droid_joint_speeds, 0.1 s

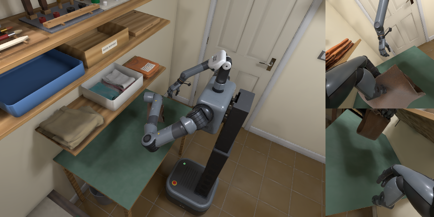R joints 26 88 -61 106 116 -26 -56, 458 -364 96, 1 -1 -100, 58 81 0, 36, tips 17 21 124, 26 73 125, 6 73 124, -15 73 121. L joints 41 45 -54 120 66 -54 -8, 472 -36 239, 2 -13 -99, -21 97 -13, 6, tips 15 -24 123, 23 -46 124, 6 -46 124, -13 -47 121. Torso joints 748. Base. Camera -58 998 1365, 29 -64 -71, -88 -47 7

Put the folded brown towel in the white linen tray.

[0.00, 0.02, -0.01, 0.03, -0.01, 0.02, 0.02, 0.62, 0.000, 0.000, 0.000, 0.000, 0.000, 0.000, 0.000, 0.000, 0.000, 0.000, 0.000, 0.000, -0.25, 0.16, 0.21, 0.39, -0.47, 0.15, 0.59, 1.00, 0.000, 0.000, 0.000, 0.000, 0.000, 0.000, 0.000, 0.000, 0.000, 0.000, 0.000, 0.000, 0.000, 0.000, 0.000, 0.00]
